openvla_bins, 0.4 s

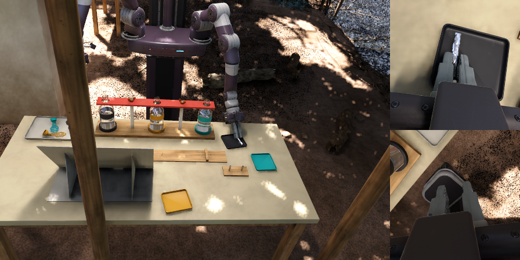R -577 -278 1586, -10 78 62, -85 -39 35, 24. L 229 32 1679, 18 98 -5, -93 15 -34, 11. Base. Camera 1071, 10 -78 -62

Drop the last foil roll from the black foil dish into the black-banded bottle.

128 128 128 128 128 128 65 131 112 115 127 126 128 21 128 128 128
